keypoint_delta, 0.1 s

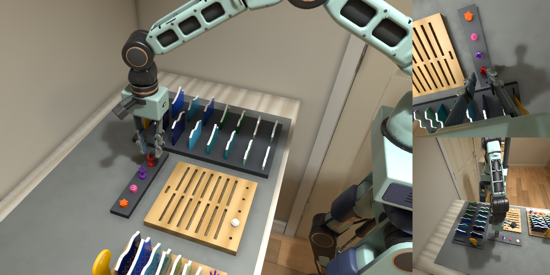R -126 595 646, 0 100 0, -94 0 33, 30. Base. Camera 688, 2 65 76, 100 -4 0

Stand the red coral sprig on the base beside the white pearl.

R496509503498500502498500502
